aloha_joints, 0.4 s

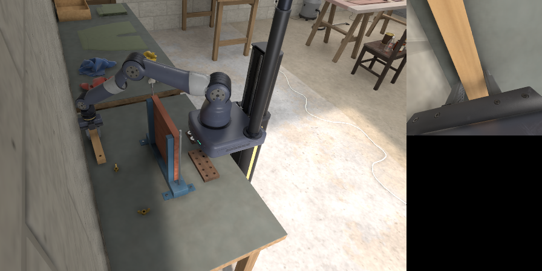R joints 29 84 39 0 57 59, 606 -302 774, 0 0 -100, -100 -4 0, 40. Torso joints 588. Base. Camera 594 901 1789, -35 -66 -67, -91 41 7
[0.506, 1.474, 0.680, -0.001, 0.990, 1.029, 0.36, 0.588, 0.000, 0.000, 0.000]

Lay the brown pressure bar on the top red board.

[0.503, 1.361, 0.778, -0.001, 1.005, 1.037, 0.01, 0.588, 0.000, 0.000, 0.000]
